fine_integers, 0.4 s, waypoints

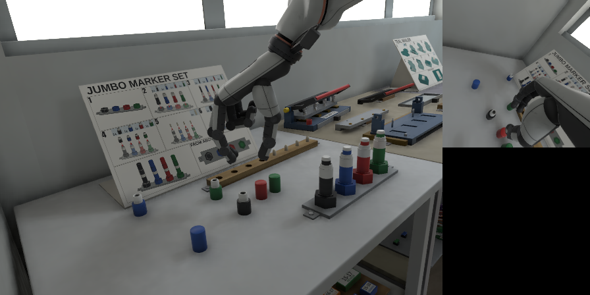R 563 283 961, 0 -1 -100, 60 80 -1, 42, tips 21 35 176, 34 98 178, 9 98 178, -14 57 93, -30 55 84. Base. Camera 60 553 1167, 87 -37 -32, -42 -90 -10
56337,28254,96137,9992,29767,-179,4154,2122,3522,17629,3379,9800,17823,899,9813,17816,-1375,5703,9339,-2985,5528,8437,0,0,0

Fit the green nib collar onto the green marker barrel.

61846,33644,92676,6750,30617,59,4168,2137,3541,17632,3377,9764,17822,895,9783,17813,-1382,5718,9345,-2976,5573,8422,10,6,0
